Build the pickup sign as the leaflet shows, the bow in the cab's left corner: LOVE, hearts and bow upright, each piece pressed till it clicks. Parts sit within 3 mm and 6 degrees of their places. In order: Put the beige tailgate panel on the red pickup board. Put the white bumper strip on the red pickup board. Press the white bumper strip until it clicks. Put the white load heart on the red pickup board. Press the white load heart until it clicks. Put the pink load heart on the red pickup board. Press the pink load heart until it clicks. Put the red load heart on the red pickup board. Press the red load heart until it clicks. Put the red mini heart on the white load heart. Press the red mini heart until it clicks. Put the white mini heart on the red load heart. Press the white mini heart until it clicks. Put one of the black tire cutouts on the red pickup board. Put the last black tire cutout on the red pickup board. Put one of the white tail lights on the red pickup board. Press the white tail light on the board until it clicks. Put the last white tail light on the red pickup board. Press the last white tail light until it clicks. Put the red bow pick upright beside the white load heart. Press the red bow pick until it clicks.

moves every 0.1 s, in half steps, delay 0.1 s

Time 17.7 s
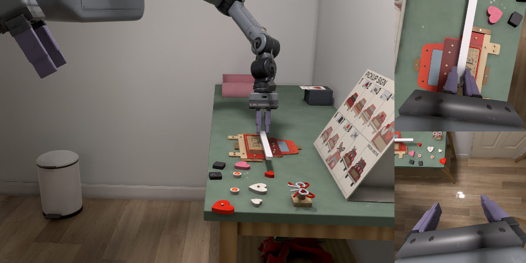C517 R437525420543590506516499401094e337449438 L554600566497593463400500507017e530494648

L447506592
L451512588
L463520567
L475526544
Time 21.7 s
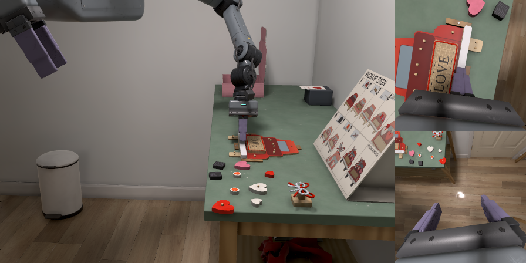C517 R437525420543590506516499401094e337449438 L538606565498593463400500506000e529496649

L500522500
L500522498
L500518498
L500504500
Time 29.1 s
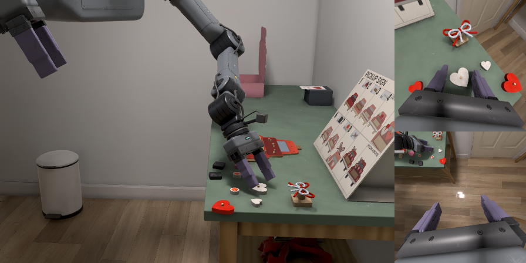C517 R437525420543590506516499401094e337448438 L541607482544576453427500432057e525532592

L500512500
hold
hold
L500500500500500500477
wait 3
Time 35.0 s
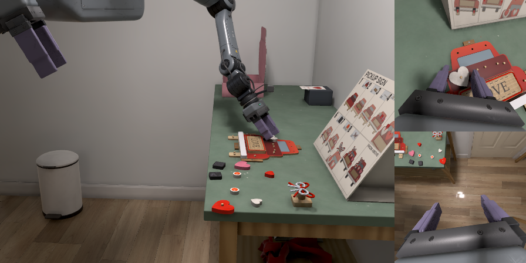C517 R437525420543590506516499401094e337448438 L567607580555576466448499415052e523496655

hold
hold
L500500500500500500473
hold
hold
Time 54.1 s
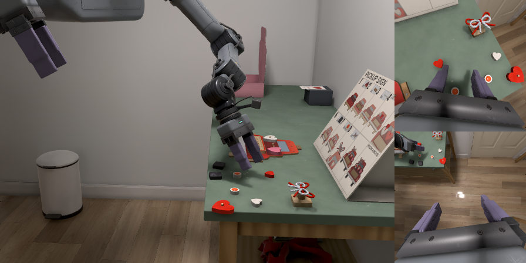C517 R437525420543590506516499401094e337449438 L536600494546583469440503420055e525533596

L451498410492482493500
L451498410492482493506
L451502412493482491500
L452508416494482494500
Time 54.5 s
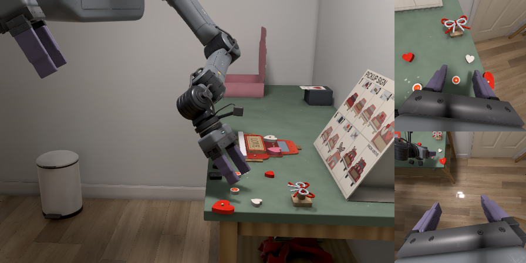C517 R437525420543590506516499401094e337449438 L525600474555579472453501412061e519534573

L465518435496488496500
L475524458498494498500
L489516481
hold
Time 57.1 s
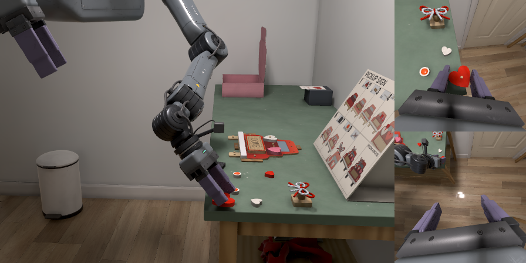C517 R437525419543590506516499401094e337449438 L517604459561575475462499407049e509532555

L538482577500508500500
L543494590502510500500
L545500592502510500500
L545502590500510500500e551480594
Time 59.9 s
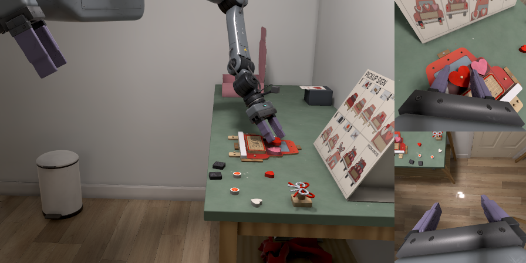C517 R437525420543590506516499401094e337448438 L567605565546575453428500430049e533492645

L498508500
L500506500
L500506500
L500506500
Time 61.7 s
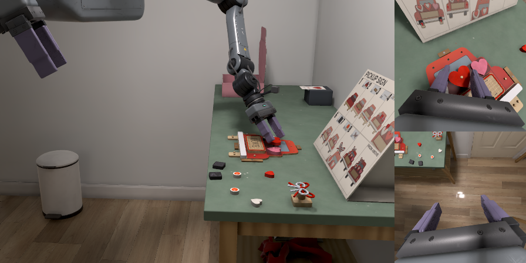C517 R437525420543590506516499401094e337448438 L566605565546576454429500430049e533492645

L500508500
L498510500
L500508500
L500506500
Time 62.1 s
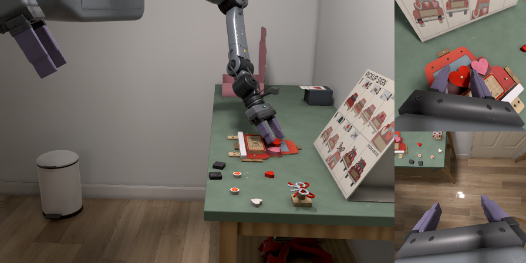C517 R437525420543590506516499401094e337448438 L566606565546575453429500430049e533493645

L500504500
hold
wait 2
L500502500
L500502500500500500510
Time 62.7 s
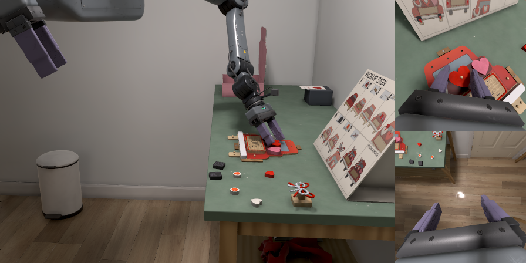C517 R437525420543590506516499401094e337448438 L566607565546575453429500430049e533494644

L500502500500500500506
hold
hold
L500498500
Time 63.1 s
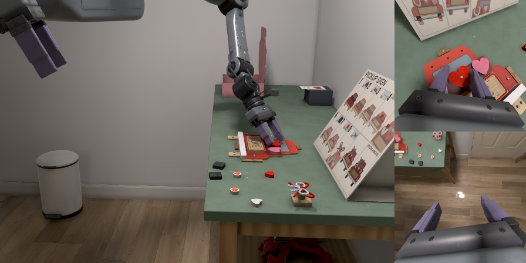C517 R437525420543590506516499401094e337448438 L566608565546575453429500430058e533494644

L500488500
L500478500
L500484500
hold
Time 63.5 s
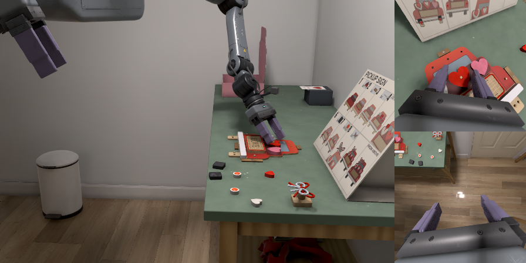C517 R437525420543590506516499401094e337448438 L566605565546575453429500430055e533493645

hold
L500500500500500500473
hold
hold
hold
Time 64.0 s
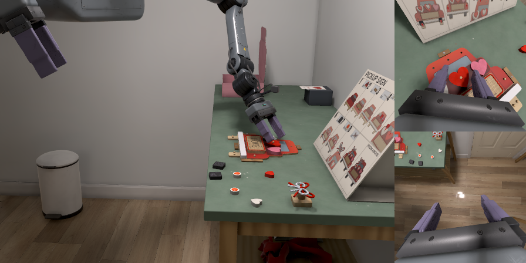C517 R437525420543590506516499401094e337448438 L566605565546575453429500430055e533492646

hold
hold
L500502500
L500512498
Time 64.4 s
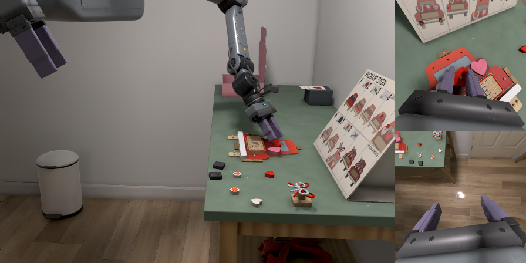C517 R437525420543590506516499401094e337448438 L566605565546575453429500430028e533492646

L500522498
L502522498
L502524500
L502524498
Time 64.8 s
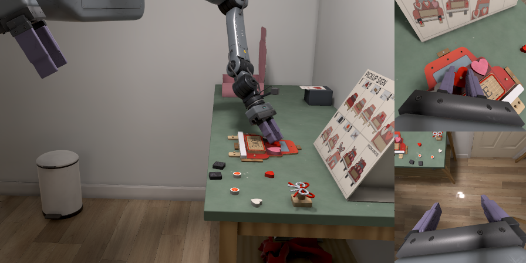C517 R438525420543590506516499401094e337448438 L567606565546575453429499430028e533494645

L502522500
L500508502e507498492
L498496502502500500527
L498494502
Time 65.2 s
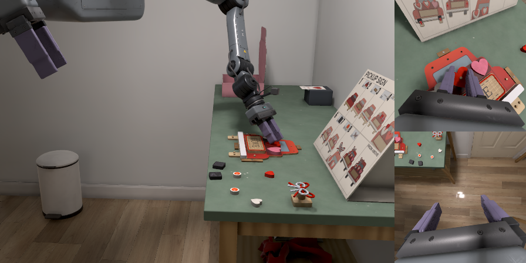C517 R437525419543590506516499401094e337449438 L567606565546575453429500430028e534493644

L500494502
hold
hold
hold
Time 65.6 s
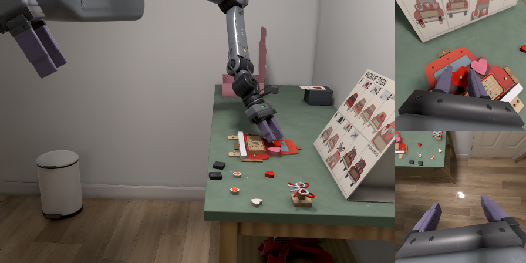C517 R437525420543590506516499401094e337448438 L566606565546575453429500430045e534492645

hold
hold
L500502500
L500510500
L500518500
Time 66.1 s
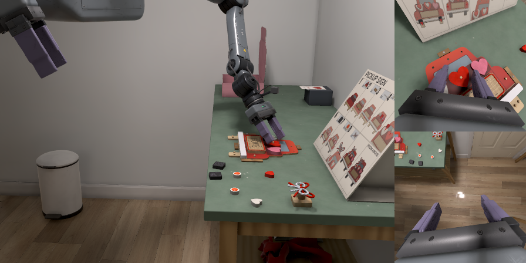C517 R437525420543590506516499401094e337448438 L566606565546575453429500430055e534492645

hold
hold
L500500500
L500500500500500500483
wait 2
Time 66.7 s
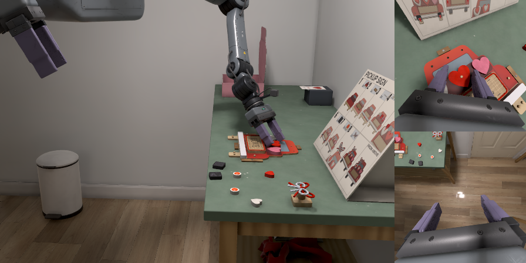C517 R437525420543590506516499401094e337448438 L566608565546575453429500430055e534494644

hold
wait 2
L500500500500500500490
L500496500
hold
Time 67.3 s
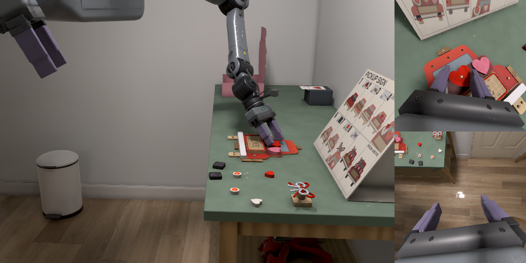C517 R437525420543590506516499401094e337448438 L566608565546575453429500430049e534494644

L502496498
hold
hold
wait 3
L500502500
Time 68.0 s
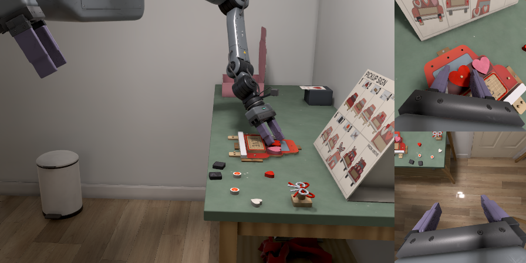C517 R437525420543590506516499401094e337448438 L566607565546575453429500430049e534494644

L500504500500500502510
L500504502500500500506
L500502502
hold
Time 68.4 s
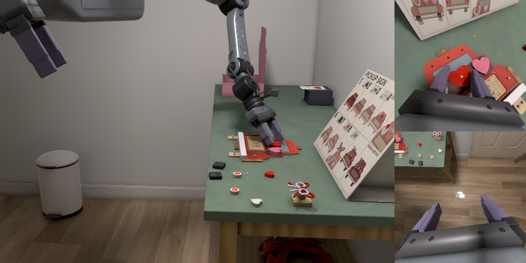C517 R437525420543590506516499401094e337448438 L566608565546575453429500430058e534494643

L500498500
L500486500
L500474498
L495466484
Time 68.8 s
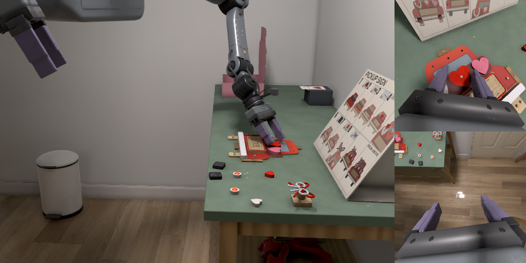C517 R437525420543590506516499401094e337448438 L566607565546575453429500430055e534493644

L491464463500500502496
L485476435500498502500
L481490414502498500496
L475498406502498500500
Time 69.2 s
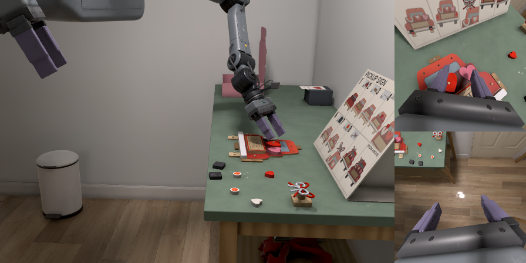C517 R437525420543590506516499401094e337448438 L564600555546576454429500429047e535492643

L477498406500496502497
L479500406500496502500e526528426
L477500406502496500496
L479500406
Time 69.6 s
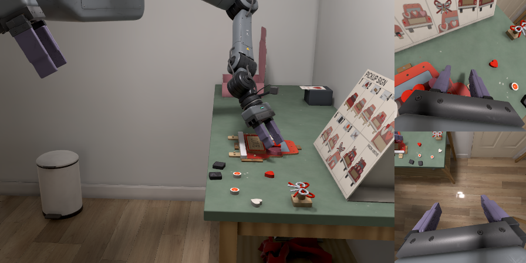C517 R437525420543590506516499401094e337448438 L559600533547576455431500427040e540499629

L477502408502498502497
L477506410
L479512414500498500500
L483520434500498500500
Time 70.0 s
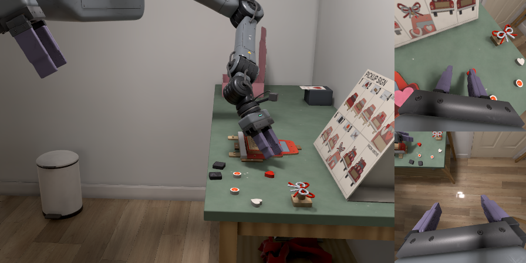C517 R437525420543590506516499401094e337448438 L554601513547577457432500426037e543506612

L489520457
L495514482
hold
hold
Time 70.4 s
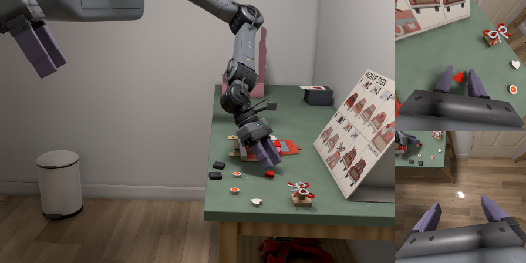C517 R437525420543590506516499401094e337448438 L552604505547577457433500426037e541511602

hold
L500512500500498500500
L500522500
L498524500
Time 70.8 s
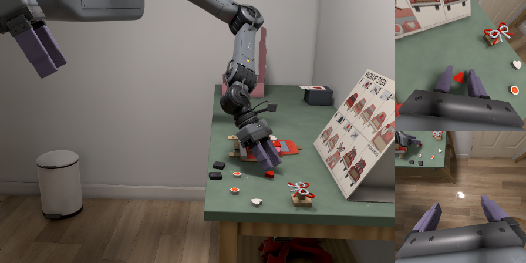C517 R437525420543590506516499401094e337448438 L552606505548577458434500425037e541512601

L500520502
L500514502
hold
hold
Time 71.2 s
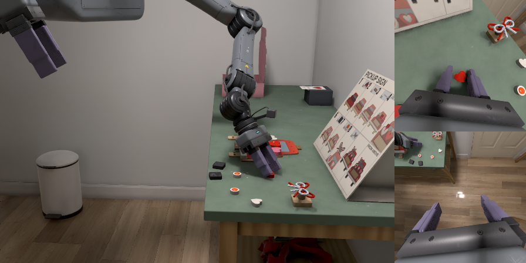C517 R437525420543590506516499401094e337448438 L552610505548577458434500425037e540513600

L500498500500500500477
hold
hold
hold
hold
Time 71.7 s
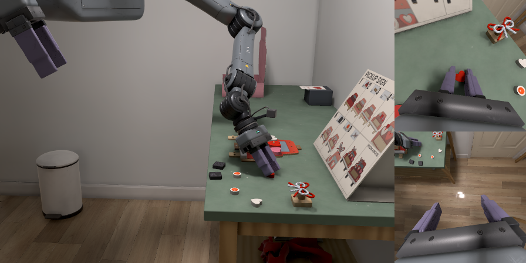C517 R437525420543590506516499401094e337448438 L552610505548577458434500425025e540513600

hold
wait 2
L500488500
L500472502
L503460514
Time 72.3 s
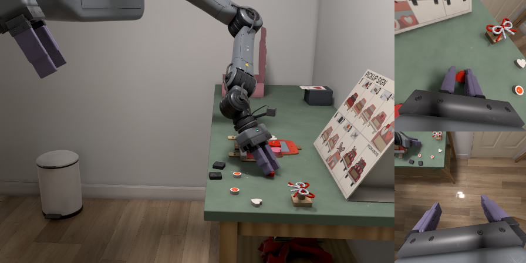C517 R437525420543590506516499401094e337448438 L552608505548577457434500425025e541513600

L507456535500498500500e513470537
L513466563500494500500
L517482588500494500500
L518494600500494500500
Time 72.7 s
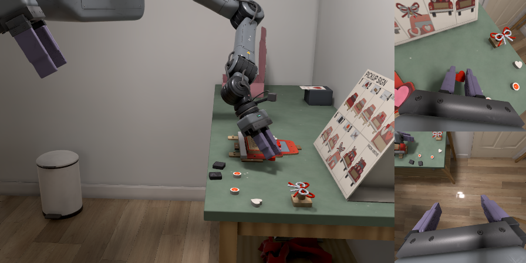C517 R437525419543590506516499401094e337448438 L554600515549577459436500423025e543507609

L520498602500492500500
L518502600500492500500
L518502600500494500500
L518500600500494500500
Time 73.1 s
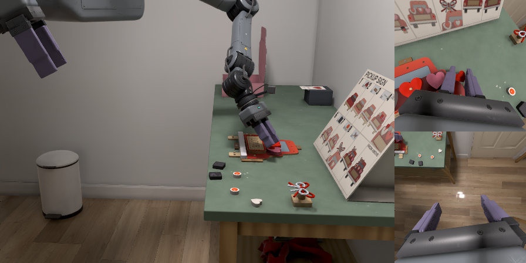C517 R437525420543590506516499401094e337448438 L558599538551577462440500420025e541500627

L518500602500492500500
L518502602500492500500
L518502600500494500500
L518502598500494500500
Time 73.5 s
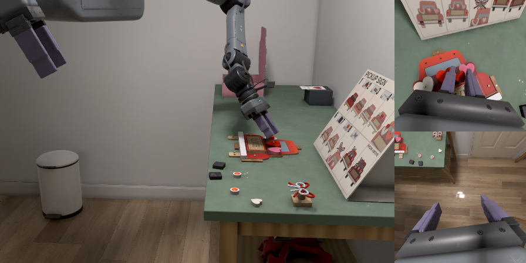C517 R437525420543590506516499401094e337448438 L562599560553577464444500417025e535494642

L519504594500494500500
L514510573500494500500
L508516551
L504514524
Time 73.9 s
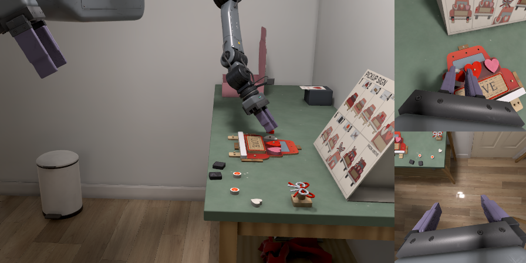C517 R437525420543590506516499401094e337448438 L566601579554577467448500415025e529488652

L503510508
hold
L500502498
hold
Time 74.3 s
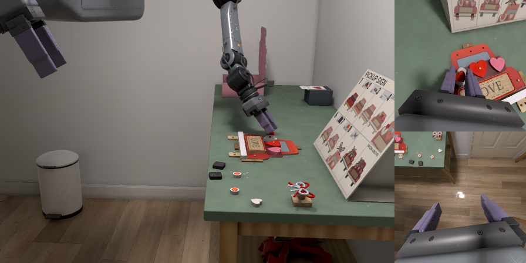C517 R437525420543590506516499401094e337448438 L566603581554577467448500415025e529488652

hold
L500504500
L500508498
L500508498
L500506498
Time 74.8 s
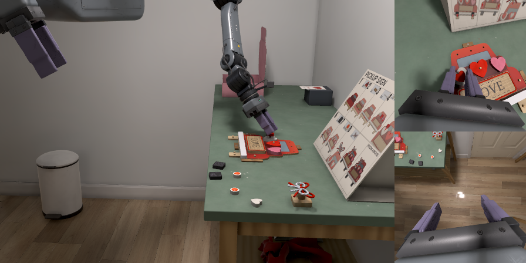C517 R437525420543590506516499401094e337448438 L566604581554577467448500415025e529489652

L500506500
L500506500
hold
hold
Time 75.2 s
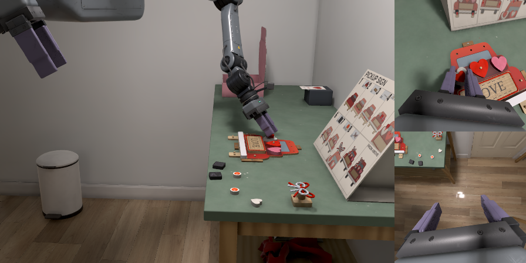C517 R437525420543590506516499401094e337448438 L566605580554577467448500415025e529490651

hold
hold
L500502500500500500510
L500502500500500500507
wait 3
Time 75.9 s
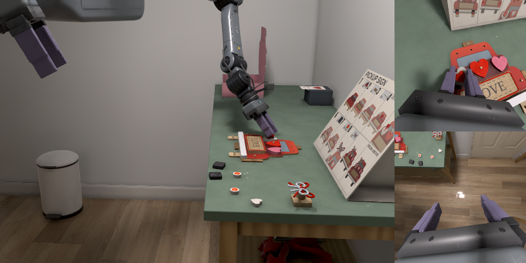C517 R437525420543590506516499401094e337448438 L566605580554577467448500415025e529490651

hold
L500498500
L502488500
L502478500
